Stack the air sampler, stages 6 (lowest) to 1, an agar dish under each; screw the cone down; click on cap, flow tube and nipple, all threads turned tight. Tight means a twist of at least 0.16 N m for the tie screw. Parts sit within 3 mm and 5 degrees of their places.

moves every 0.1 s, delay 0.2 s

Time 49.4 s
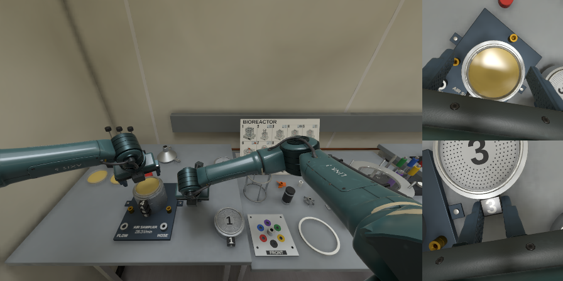C534 R486635348500592538600500500025e557564328 L436606351481590539589500545100e399538276

R492476493500498500500e496486504 L453513511500496500500e490508492
R495484495500498500500 L459521509500496500500
L470519507
R500498499 L481514504500498501500
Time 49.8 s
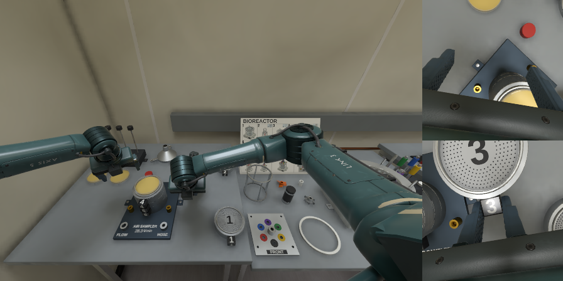C534 R483622344499592539600500504025e556556330 L415607356479590537586499550100e393538271

R500500500501500500500 L491507502
hold
hold
hold
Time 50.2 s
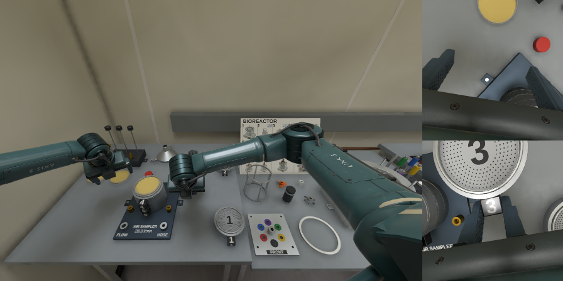C534 R483621344498592539600500505025e556555330 L408612357477590537585500552100e392542271

B501502498
B504508491
B508516481
B511524471
B514528466
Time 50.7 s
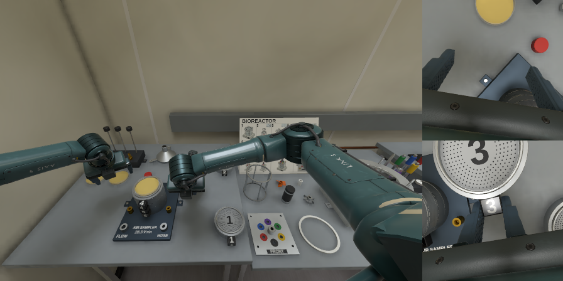C534 R482621344498592539600500505025e556555330 L408612358477590537585500552100e392542270

B515530464
B514528466
B511524471
R501499499 B508517479
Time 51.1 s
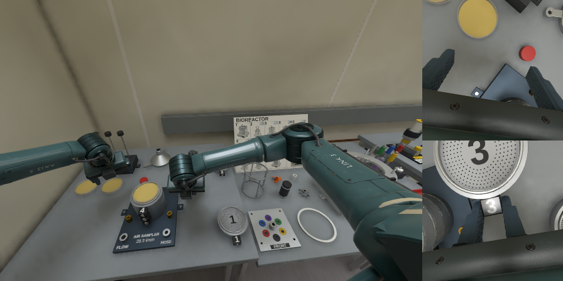C534 R483622344498592539600500505025e556555330 L408612357477590537585500553100e394542269

L501499500 B505509489
R501499500
hold
hold
